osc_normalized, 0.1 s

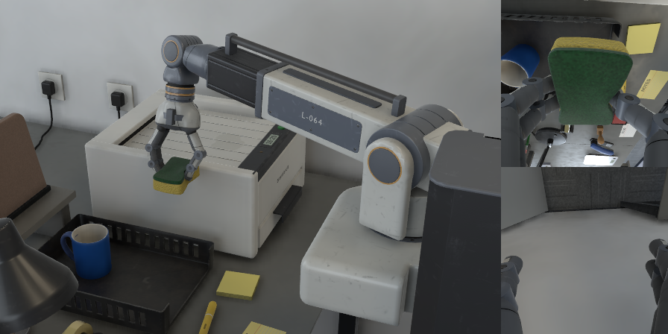R 651 8 446, 0 0 -100, 0 100 0, 126, tips 0 -75 146, 12 74 147, -12 74 147. L 178 667 243, -25 0 -97, 0 -100 0, 44, tips 0 31 145, 12 -31 147, -12 -30 146. Camera -1013 27 962, 82 33 -47, 37 -93 0

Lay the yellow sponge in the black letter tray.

[0.000, 0.000, 0.000, 0.000, 0.000, 0.000, -1.00, 0.000, 0.000, 0.000, 0.000, 0.000, 0.000, 0.000, 0.000, 0.000, -0.082, 0.016, -0.118, 0.000, 0.000, 0.000, 0.54, 0.000, 0.007, 0.006, 0.000, 0.000, 0.000, 0.000, -0.006, 0.004]
